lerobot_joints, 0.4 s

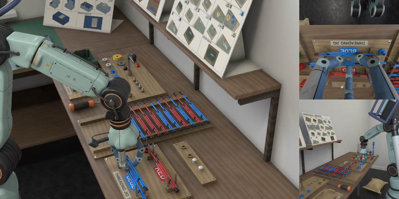R joints 27 -9 116 8 56 -91, 355 -151 76, 6 -2 -100, 49 87 1, 17, tips 0 -15 146, 13 5 145, -18 10 148. Torso joints 25. Base. Camera 73 -1149 952, 29 80 -53, 93 -36 -4
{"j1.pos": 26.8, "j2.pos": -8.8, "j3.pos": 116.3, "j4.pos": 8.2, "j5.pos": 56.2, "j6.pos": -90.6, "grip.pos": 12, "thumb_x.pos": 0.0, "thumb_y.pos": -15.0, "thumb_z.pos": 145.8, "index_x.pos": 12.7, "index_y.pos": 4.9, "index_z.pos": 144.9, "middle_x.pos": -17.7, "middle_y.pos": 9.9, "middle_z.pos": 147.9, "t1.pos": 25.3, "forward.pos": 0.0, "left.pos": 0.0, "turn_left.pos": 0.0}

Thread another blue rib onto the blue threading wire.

{"j1.pos": 27.1, "j2.pos": -9.6, "j3.pos": 114.7, "j4.pos": 8.0, "j5.pos": 58.7, "j6.pos": -90.5, "grip.pos": 1, "thumb_x.pos": 0.0, "thumb_y.pos": -11.4, "thumb_z.pos": 143.9, "index_x.pos": 7.7, "index_y.pos": 6.9, "index_z.pos": 142.9, "middle_x.pos": -8.1, "middle_y.pos": 3.3, "middle_z.pos": 143.7, "t1.pos": 25.3, "forward.pos": -0.1, "left.pos": -0.1, "turn_left.pos": 0.0}
